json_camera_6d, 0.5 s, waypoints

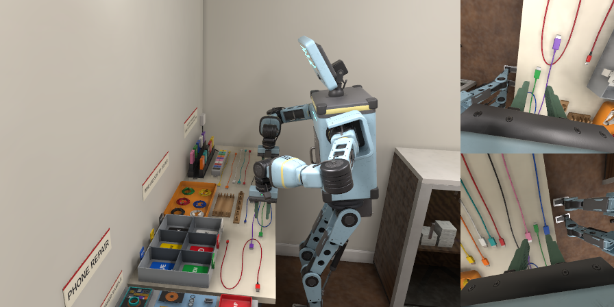R 196 79 2003, -3 93 35, 99 6 -9, 33. L 129 252 1535, -3 93 36, -99 -8 13, 33. Base. Camera 872, 3 -93 -35
{"right": {"position": [0.196, 0.079, 2.003], "rotation": [0.106, -0.350, 0.931, 0.994, 0.063, -0.090], "gripper": 0.033}, "left": {"position": [0.129, 0.252, 1.535], "rotation": [-0.152, 0.347, -0.925, -0.988, -0.080, 0.133], "gripper": 0.033}, "base": [0.000, 0.000, 0.000]}

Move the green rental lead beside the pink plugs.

{"right": {"position": [0.197, 0.100, 2.013], "rotation": [0.106, -0.349, 0.931, 0.994, 0.065, -0.089], "gripper": 0.033}, "left": {"position": [0.129, 0.273, 1.544], "rotation": [-0.152, 0.347, -0.925, -0.988, -0.083, 0.132], "gripper": 0.033}, "base": [0.000, 0.000, 0.000]}
